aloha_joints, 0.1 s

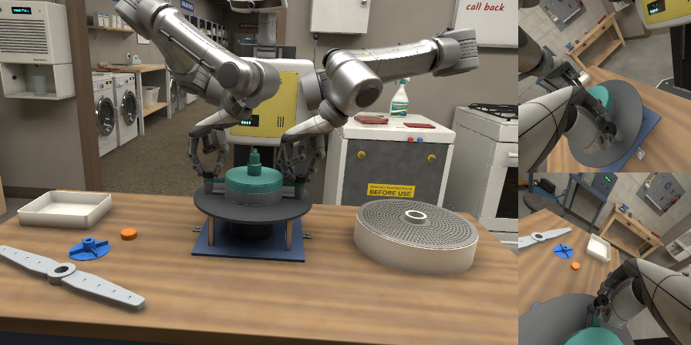R joints 115 34 -113 85 -64 100 -15, 552 -100 974, -1 0 -100, -29 -96 0, 18, tips 16 32 134, 25 66 135, 7 67 135, -11 46 60. L joints 96 63 -84 110 133 -57 -51, 553 110 974, 0 1 -100, 28 96 1, 17, tips 16 -32 134, 26 -67 135, 6 -64 135, -11 -45 61. Torso joints 632. Base. Camera 1382 58 1245, -95 -5 -31, -6 100 4
[1.678, 1.099, -1.473, 1.928, 2.314, -0.987, -0.894, 0.16, 0.016, -0.032, 0.134, 0.026, -0.067, 0.135, 0.006, -0.064, 0.135, -0.011, -0.045, 0.061, 2.015, 0.600, -1.964, 1.481, -1.118, 1.742, -0.253, 0.17, 0.016, 0.032, 0.134, 0.025, 0.066, 0.135, 0.007, 0.067, 0.135, -0.011, 0.046, 0.060, 0.632, 0.000, 0.000, 0.000]

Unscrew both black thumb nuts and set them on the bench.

[1.820, 1.192, -1.698, 2.136, 2.043, -0.640, -0.325, 0.01, 0.019, -0.066, 0.119, 0.022, -0.047, 0.128, 0.005, -0.048, 0.127, -0.011, -0.046, 0.060, 2.054, 0.640, -1.927, 1.644, -1.331, 1.654, -0.520, 0.03, 0.019, 0.066, 0.120, 0.023, 0.048, 0.128, 0.006, 0.051, 0.128, -0.011, 0.046, 0.060, 0.631, 0.000, 0.000, 0.001]
